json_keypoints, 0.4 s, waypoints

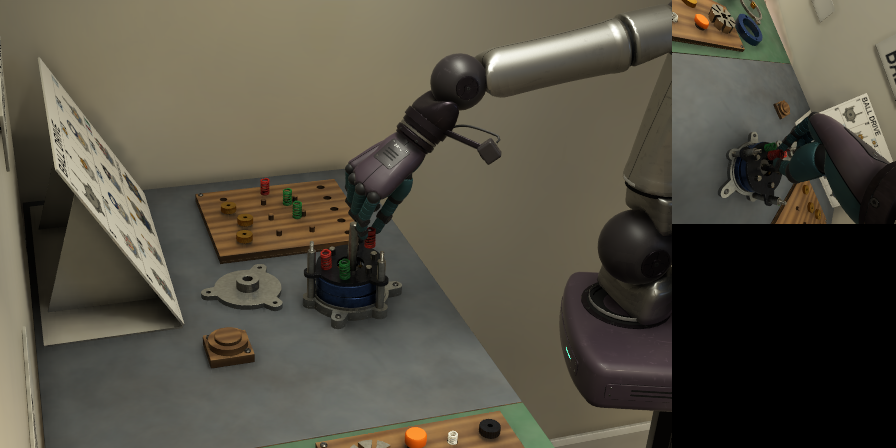R 469 146 121, 19 -19 -96, 69 72 0, 3, tips 15 34 125, 15 60 126, 7 45 65, -10 42 58, -22 41 53. Base. Camera 454 1466 844, 4 -88 -48, -100 -6 3
{"arm": {"points": [445.7, 169.1, 236.7, 461.1, 137.8, 121.3, 477.1, 154.3, 121.2], "thumb": [15.1, 34.4, 124.5], "index": [15.5, 60.4, 125.5], "middle": [6.9, 44.5, 65.2], "ring": [-10.1, 41.9, 58.1], "little": [-21.8, 40.8, 52.8]}, "base": [0.0, 0.0, 0.000]}

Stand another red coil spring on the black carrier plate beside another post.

{"arm": {"points": [444.5, 170.0, 208.8, 460.9, 140.0, 93.3, 474.8, 154.4, 93.3], "thumb": [16.1, 43.3, 121.9], "index": [16.4, 51.7, 122.8], "middle": [6.8, 44.5, 65.1], "ring": [-10.2, 41.9, 58.0], "little": [-21.2, 40.5, 53.1]}}
